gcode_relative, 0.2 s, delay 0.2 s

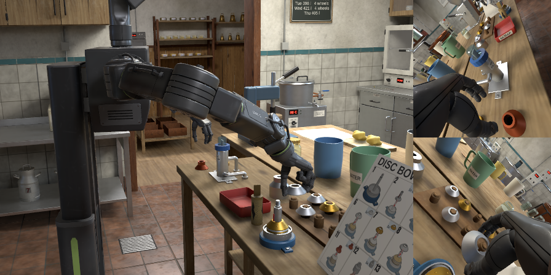R 507 -263 139, 1 -1 -100, 95 31 1, 53, tips 12 5 105, 20 71 106, 5 71 105, -8 34 48, -18 34 43. L 320 422 122, 0 0 -100, -71 71 0, 44, tips 13 -11 105, 20 -68 106, 5 -68 105, -9 -34 56, -18 -33 50. Base. Camera 157 -1349 546, 10 97 -23, 99 -11 -2

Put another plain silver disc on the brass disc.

T1 G91 G1 X-4.1 Y-1.5 Z-18.0 A-0.2 B0.0 C1.0 S38.5
T2 G91 G1 X-0.2 Y-0.4 Z0.2 A0.0 B0.0 C0.0 S44.6
